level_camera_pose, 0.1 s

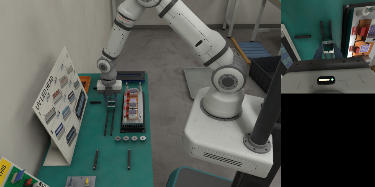R -148 766 918, 0 100 0, 100 0 1, 35. Base. Camera 1600, 0 61 79, 100 1 0
R463692479500600500600500501035 B500500500

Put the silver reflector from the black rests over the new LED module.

R463690479500600500600500501030
